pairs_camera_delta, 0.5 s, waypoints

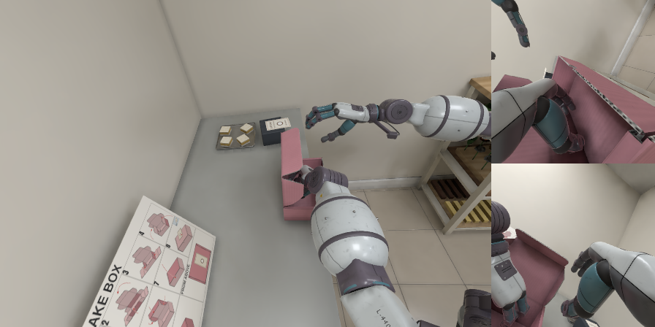R 262 -117 839, -67 47 57, -73 -52 -44, 70, tips 21 13 153, 30 103 154, 6 103 154. L 180 103 892, -43 54 72, -23 71 -67, 60, tips 21 -18 153, 30 -98 154, 6 -98 155. Base. Camera 1549, -17 -70 -69

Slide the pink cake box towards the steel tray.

R: position x=+23 y=-17 z=+23 rotation rx=+3.0 ry=+2.6 rz=-4.9 grip=-1 thumb thumb_x=+0 thumb_y=+0 thumb_z=+0 index index_x=+0 index_y=+0 index_z=+0 middle middle_x=+0 middle_y=+0 middle_z=+0 | L: position x=-71 y=+8 z=+13 rotation rx=-0.1 ry=+0.5 rz=+0.1 grip=+1 thumb thumb_x=+0 thumb_y=+0 thumb_z=+0 index index_x=+0 index_y=+0 index_z=+0 middle middle_x=+0 middle_y=-1 middle_z=+0 | base forward=+0 left=+0 turn_left=+0.0
